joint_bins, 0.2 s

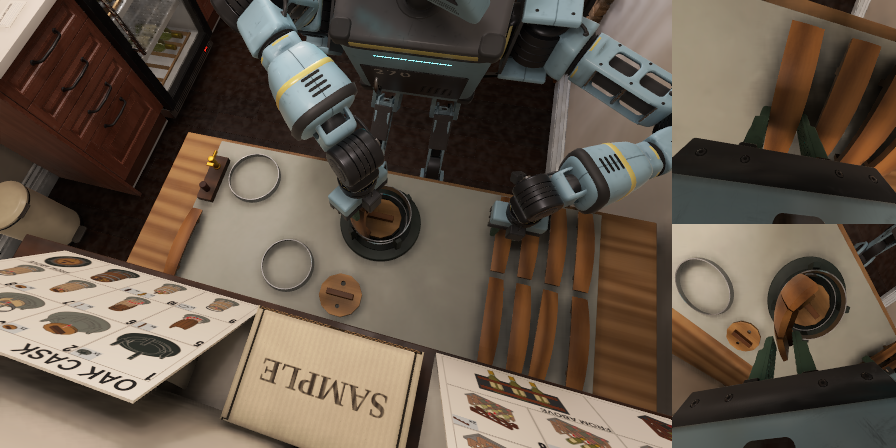R joints 165 3 -134 88 -35 65 172, 504 -34 212, 1 0 -100, -87 50 0, 24. L joints 114 65 -96 123 -97 83 -122, 417 298 37, 0 0 -100, 1 100 0, 37. Torso joints 388. Base. Camera 790 72 929, -31 -19 -93, -27 96 -11

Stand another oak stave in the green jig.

129 128 129 127 128 129 128 55 129 128 129 128 129 129 128 64 128 128 128 128
